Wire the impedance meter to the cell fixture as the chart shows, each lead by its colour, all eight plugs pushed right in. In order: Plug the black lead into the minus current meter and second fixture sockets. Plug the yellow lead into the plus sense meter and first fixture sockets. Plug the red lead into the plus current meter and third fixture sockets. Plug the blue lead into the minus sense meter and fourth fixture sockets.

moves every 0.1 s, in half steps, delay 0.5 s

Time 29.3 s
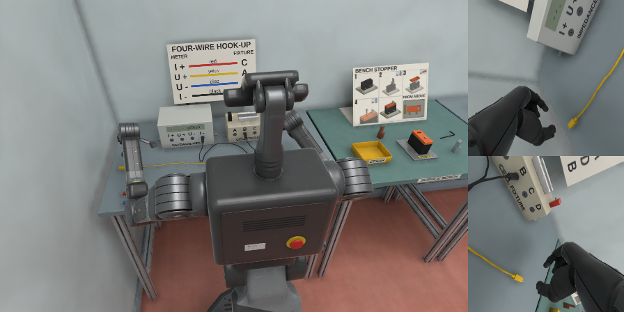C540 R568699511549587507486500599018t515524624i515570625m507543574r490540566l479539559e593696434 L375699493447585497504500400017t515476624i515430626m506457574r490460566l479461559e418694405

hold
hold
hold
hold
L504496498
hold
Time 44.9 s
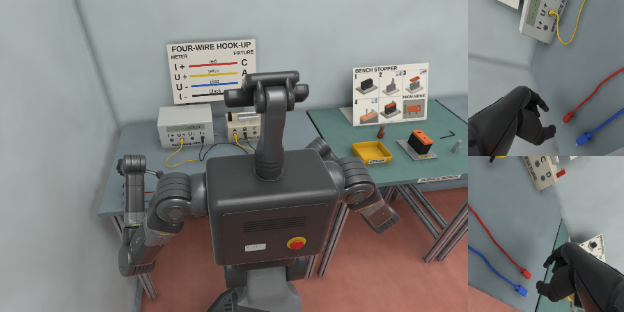C540 R587707475548588505490500599017t515524624i515569626m507544574r490540566l479540559e619699403 L387707454448585494511500401017t515476624i515430626m506457574r490460566l479461560e421706369

R500512500 L502510502
L500504500
L500502500
hold
hold
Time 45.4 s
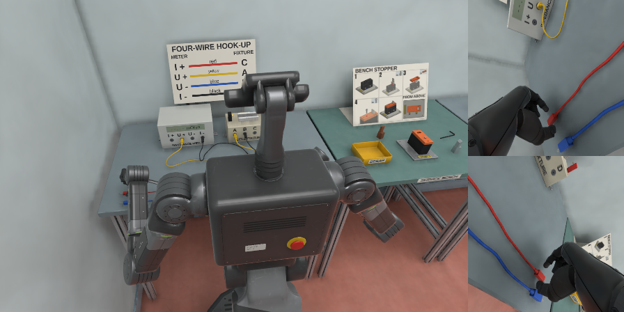C540 R588718476548588506489500599017t515524624i515569626m507544574r490540566l479540559e620701397 L387719454448585494511500401017t515476624i515430626m506457574r490460566l479461560e425708364

R500502502t500504501i500494500 L502500502t500495500i500506500
hold
R500504502t500504500i500494500 L500502502t500495500i500506500
Rt500506500i501494500 L498502502t500495500i500507500
Ri501494500 Lt500496500i500506500
R502502500t500505500i501493500 Lt500496500i501507500
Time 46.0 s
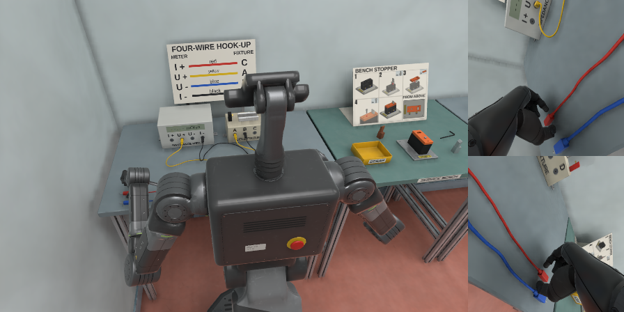C540 R588720476548588506489500599017t515524624i515569626m507544574r490540566l479540559e620701396 L387720454448585494511500401017t515476624i515430626m506457574r490460566l479461560e426708363

Rt500506500i501493500 Lt500495500i501507500
Ri501492499 Lt500497500i501505499
Rt500504499i501493498 Lt500495498i501508497r500500499l500500499
Rt501509497i502488496m500500498r500500498l500500499 Lt501489496i502512495m500500497r500500497l500500498
Rt502514495i503484494m500500497r500500497l500500497 Ll501500497
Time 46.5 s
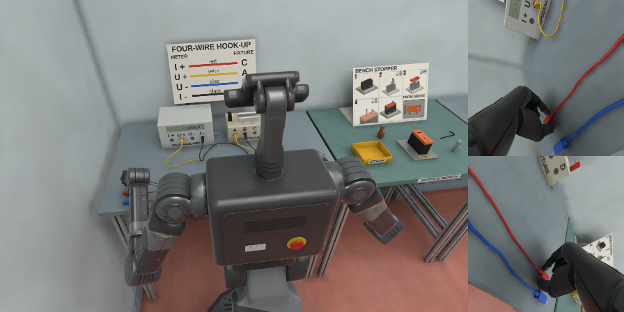C540 R588721476548588506489499599006t515531625i516561626m507544574r490540566l479540559e620701396 L387721454448585494511500401005t515468624i515440626m506457574r490460566l479461560e426708363

Rt502515494i503483493m500500497 Lt501493498i501507498m500500497r500500497
Rt502516494i503481493m500500497r500500497l501500498 Lm500500497r500500497l501499497
Rm500500497r500500497l501501498 Lm500500497
Rm500500497l500500498 Lm500500497r500500497l500500498
R498494502t501516495i503482493m500500497r500500497l500500498 L504492502m500500497r499499498l500499498
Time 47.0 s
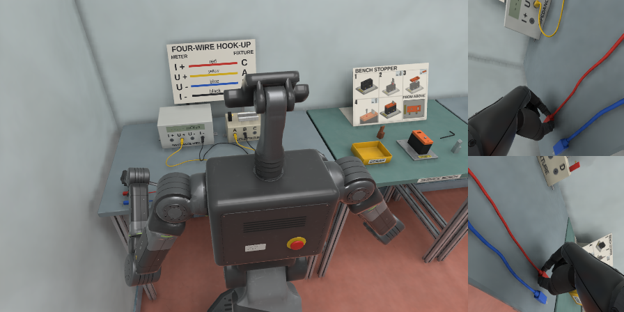C540 R588720476548588506489499599002t515534625i516558627m507544574r490540565l479540559e620701395 L387721454448585494511500401002t515467624i516443626m506457573r490460565l479461559e426708363

R494478503 L505478505
R481460508498490502500t501514496i502484494m500500497r500501497l500501498 L513460510500510500500
R466446514500476500500t502510498i502489497m500500497l500501498 L520446518500524500500m500499499r500499499e474488515
R453440521500462500500t502508498i502491497 L527442525500538500500
R440440527500450500500t502509497r499502500 L534440536500546498500
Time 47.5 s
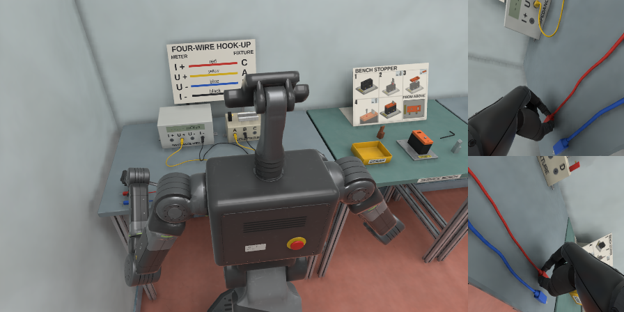C540 R588720476548588506489499599001t515535624i516557626m507544569r490540561l479540555e620701395 L387721454448585494511500401002t515467624i516443626m506456568r491460561l479460555e426708363

R431444536500446500500t501510497i501490497 L541444545500552498500t501492498i502509497m500500499r500499499l500500499
R427452542500444500500t501512496i501489496r499501500 L544450552500554500500t501490497i502510496m500500498r500499498
R424458545500444502500t502513496i502487495m500501499r500501499l500501499 L544458556500552500500t501489497i502511496l500499498
R426464548500444502500t502514496i503485495 L543462560500552500500t502487496i502512495r500499498
R426470550500446502500t502516495i503484494r500501499 L545466562500552498500t502486496i502514495m500500499e474472553
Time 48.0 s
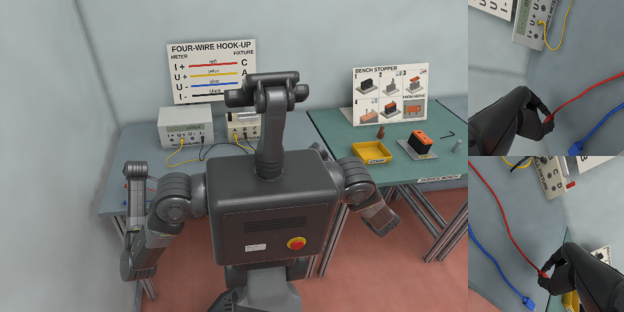C540 R581711478546588512474500597002t515534625i516557627m507544565r491541557l479541552e619700402 L391711457448585502497500400002t515467624i516443626m507456566r490459559l479459553e421706366

R425476552500446502500t502517495i502483494m500500499 L545472564500552498500t502485495e481474558
R425480556500444502500r500500499 L544480568502554498500e486476563
R427486558502444502500 L542486569502554500500e490474565
R428492560502444502500 L540492571500552500500i502515494e498474570
R430498560500444502500 L538498571500552500500e505474575
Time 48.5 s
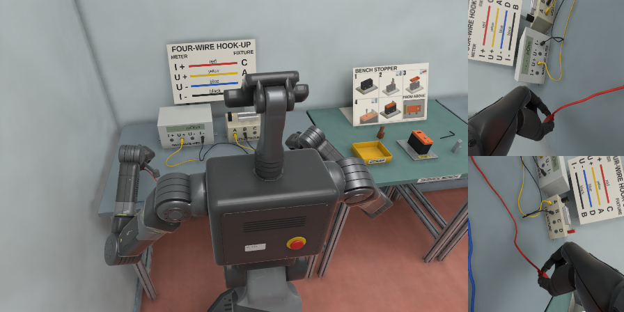C540 R562699489536588532432500574002t515534624i517557626m507545564r490543557l478542551e616695418 L402699471454585524453499412002t515467624i517444626m507455564r490458557l478458551e410698375

R434508563500446502500 L536510571500552498500
R436516567502446502500 L532518572502552498500
R444528564502452502500 L526526566502546500500
R455538557502464500500 L519536557502536500500
R468544549500478500500 L514540548502524500500
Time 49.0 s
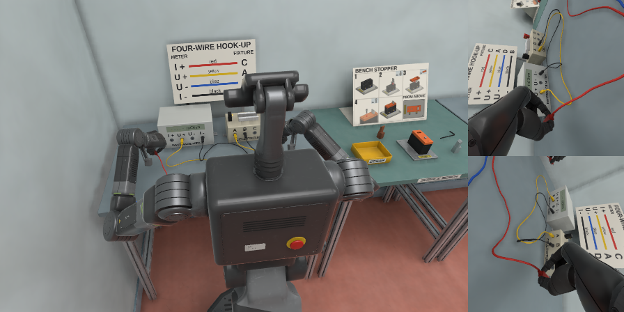C540 R542695504516588545406500533001t515534625i516557626m507545563r490543556l478542551e609689433 L413695489469585542418499442001t515466624i516443626m507455563r490457556l478458551e407691392

R479546542 L507542541
R488540535 L502536532
R493528527 L501526526500500500500
R497516522 L499514522t502489497i502512496
R500508516t503512496i502487495 L500506516t501493498i501508497
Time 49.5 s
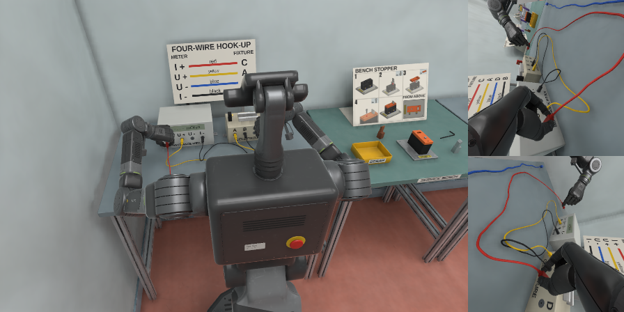C540 R526700520496588548400500491001t515534625i516557626m507545563r490543556l478542551e596683445 L421701507489585551402500480002t515466624i516444626m507455563r490457556l478458551e411685410

R501502508t503508498i502491497 L499500508t501494498i501507498
R502498502t502508498m500500501r500500501l500500501 Lm500500501r500500501l500500501
Rt501509497 L502496498l500501501
Ri501491497m500499502l501499501 Li501507498m500500502
hold
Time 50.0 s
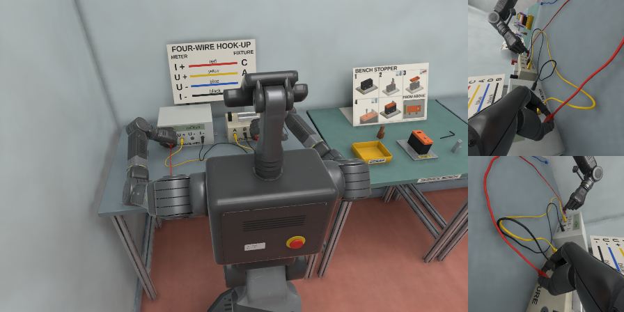C540 R522709529494588547401500487001t515534625i516557626m507545563r490543556l478542551e588682449 L422710516493585551401500485002t515466624i516444626m507455563r490457556l478458551e416683418

hold
hold
R502496496 L502496496
hold
R502496496 L500496496
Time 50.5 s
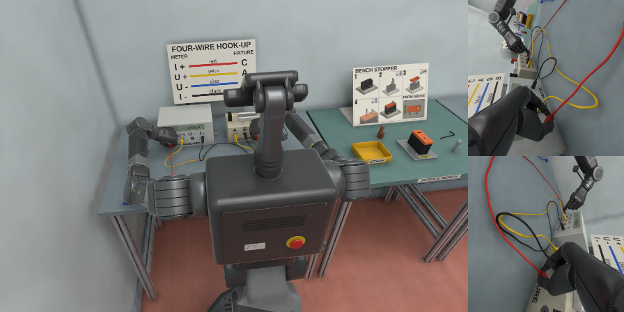C540 R522710530494588547401500487002t516534625i516557626m507545564r490543557l478542552e587681449 L421710517492585552401500485003t515467624i516443626m507455564r490457557l478459552e416682419

hold
Rt501509498r500499501l500500501
hold
hold
R500498502 L504496500
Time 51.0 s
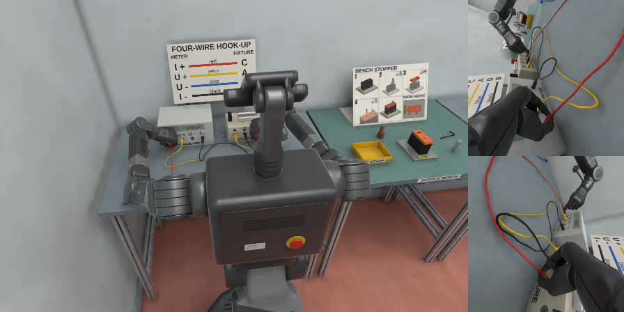C540 R522710530494588547401500487002t516534625i516557626m507544565r490543557l479541552e588681449 L422710517492585552401500485003t515467624i516443626m507455565r490457557l478459552e416682418

R500498504 L505496505
R499498506 L505498507
R499498506 L503498506
R499498506 L501496506
R499498506 L501496506
R502498504
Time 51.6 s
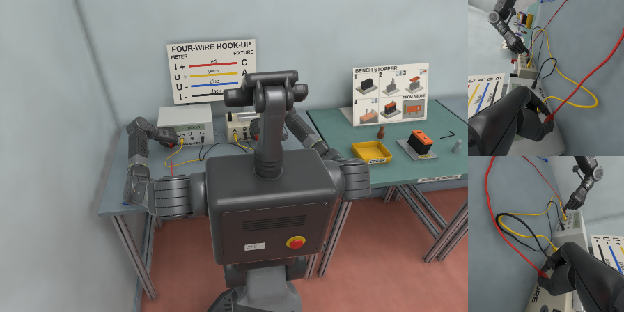C540 R522710530494588547401500488002t516534625i516557626m507544565r490542558l478541553e588681449 L421710517492585552401500485003t515467624i516443626m507455565r490457557l478459552e416682419

L502498500
hold
hold
hold
R502498500t501514496i502487496 L500496500t502490497i502511496r500501501l501500501
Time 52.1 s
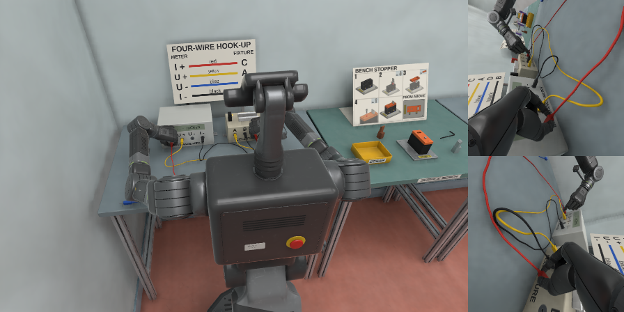C540 R522710532494588547401500487002t516534625i516557626m507544565r490542558l478541553e586680450 L422710519492585552401500485003t515467624i516443626m507455565r490457557l478459552e417681421

R502496502t502517494i503483494m500500499r500501499l500500499 L500496502t502486496i503515495m500500499r499500500l501500500
R502496504m500501499r500501498 L499496506m500500498r499500499l500499499
R501496508m500501498l500501499 L499498508t501485496
R501500510t501516495l500501499 L499498510i501515494r500499499
R503500512t501519493i502479491 L499500512t501483494i502518492
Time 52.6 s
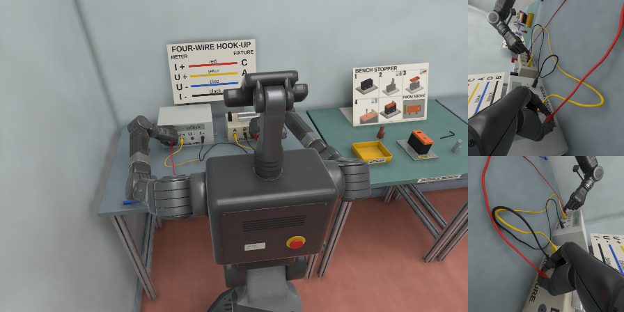C540 R522710533494588547401500487002t516534625i516557626m507544565r490542558l478541553e586680450 L422710520492585552401500485002t515467624i516443626m507455565r490457557l478459552e417680421

R502502514t501522492i503476490 L498500514t502480493i503521491
R500500514t501525490i500473487 L498500514t502476490i504523489
R498500514t501528488i498471485 L498500516t502474489i504526487
R500500518502500500500t503530486i504468483 L498500518t502471487i504528485
R502502520t503532486i505467483 L498500520t502471487i505530484
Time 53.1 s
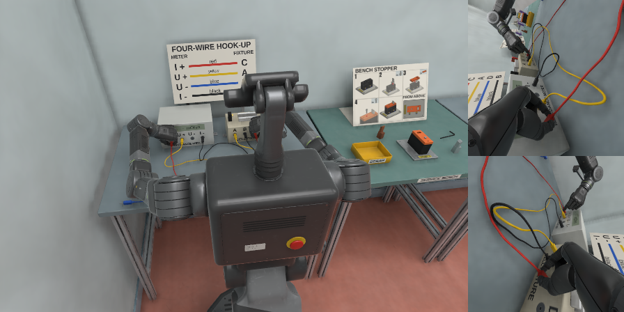C540 R522710534494588547401500487001t516535624i518557627m507545563r490543556l478542551e584679451 L421710521492585552401500485002t516466624i516444626m507455563r490457556l478458551e418679423

R502502518 L498502518
Rt503531486 L498500514r500500499
R502502514
hold
hold
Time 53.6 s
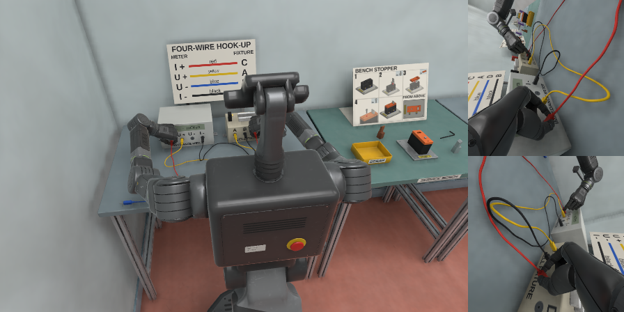C540 R521710537494588547401500487001t516535624i516556626m507545563r490543556l478542551e582677453 L421710523493585551401500485001t517465624i516444626m507455563r490457556l478458551e419676426

R503502510 L497500510
R503500504 L500500504
R504500500 L500500500
R504500498 L500498498
R504500498 L500498496
R504498497 L500498496
R504498497 L501498494
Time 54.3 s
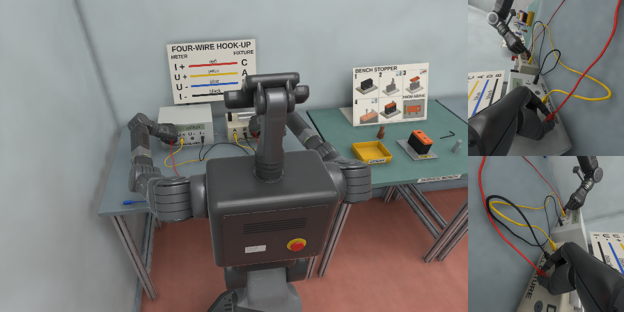C540 R522710537494588547401500487001t517535624i517556626m507545563r490543556l478542551e581676453 L421710524493586551401500485001t517465624i516444626m507455563r490457556l478458551e419675427

R505498495 Lt502478491i505523489m500499499
Rt503524490i504473488r499501499 Lt502481493i504520491l500500499
Rt503521492i503477490 Lt501484494i503517493
Rt504522491i504475488 Lt501487496i503515495
Rt504525489i504471486 Lt502485495i503517493l501500500
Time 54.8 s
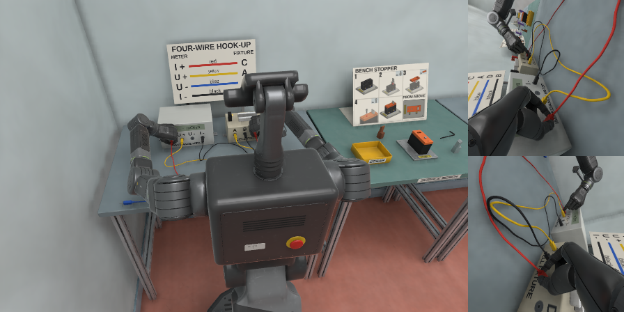C540 R522710536494588548401500487000t516535624i517557626m507545563r490543556l478542551e583677452 L421710523492585552401500485001t516465624i516444626m507455563r490457556l478458551e419677425

Rt505528488i504469484 Lt502482494i503520492
Rt506531486i506467483 Lt503479492i504523490
Lt503476490i505525488
Rt503516494i503482493 L500496496t501488496i502513495
R502498498t501500500i501500500 L500496498t500501500i499500500
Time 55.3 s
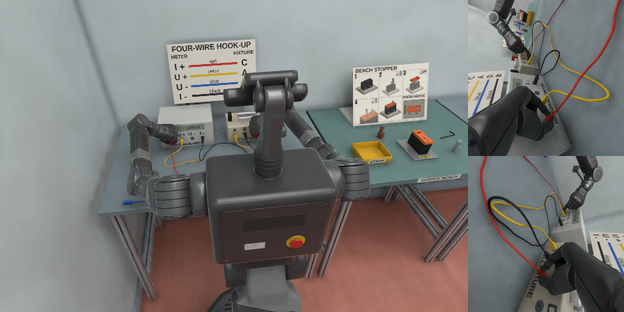C540 R522710536494588548401500487001t515535624i518557627m507545563r489544556l478542551e584678452 L421710523492585552401500485002t515466624i516443626m507454562r490457555l478458550e418678424

R502498500t500499500i500501500 Li500499500
Rt500498500i500501500 Lt500502500i500499500
R502490496t500498500i500501500 L502492496t500502500i500499499
R503480488t500497500i500502500 L503480490t500503500i499498499
R511464477t501493500i499509499m500498503r500498503l501498502 L501464476500498500500t500508500i499490499m500501504r500502504l501502502
R521450460500502500500t501491500i499512498m500499504r500499503l500499503 L497450459500494500500t500508500i499489499m500500505l501502505
